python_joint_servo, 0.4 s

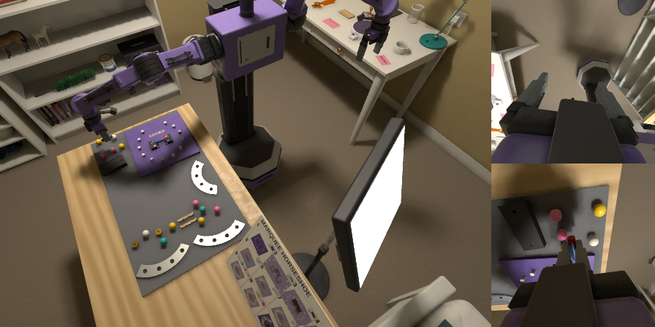R joints 129 54 -85 76 77 -73 -15, 52 -775 90, 0 -1 -100, -100 -7 0, 13. L joints 160 -16 -37 105 50 -82 -19, 438 390 307, 0 0 -100, 0 -100 0, 94. Torso joints 737. Base. Camera 1102 -620 1060, -49 27 -83, 52 86 -3
right.servo_j([2.248, 0.949, -1.485, 1.324, 1.338, -1.267, -0.254])
right.gripper.move(0.013)
left.servo_j([2.788, -0.277, -0.641, 1.836, 0.866, -1.426, -0.327])
left.gripper.move(0.094)
torso.move(0.737)
base.move(0.000, 0.000, 0.000)

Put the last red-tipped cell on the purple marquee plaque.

right.servo_j([2.228, 0.589, -1.397, 1.803, 1.384, -1.128, -0.316])
right.gripper.move(0.000)
left.servo_j([2.786, -0.275, -0.641, 1.837, 0.866, -1.425, -0.328])
